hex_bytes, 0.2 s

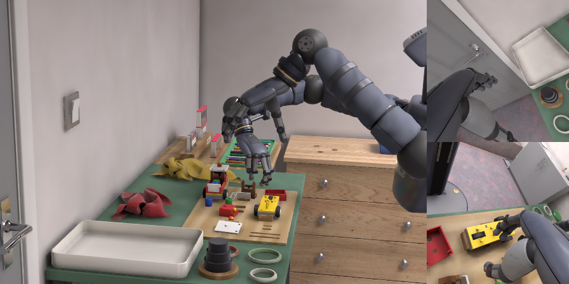R 141 606 2014, 0 100 -1, 54 0 -84, 48, tips 15 16 124, 23 79 125, 6 78 125, -10 40 65, -21 39 58. L 96 350 1472, 0 100 0, 100 0 -6, 96, tips 15 12 123, 21 -106 124, 4 -106 125, -13 -107 122, -28 -104 102. Camera 1550, 0 24 97, 100 -2 0

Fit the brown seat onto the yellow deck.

86D6D88017ED7EE5A48358007FD8018007F98007FE8048008018007F67FB8077FF800800800800800800000800800800800800800800800800800800800800800800
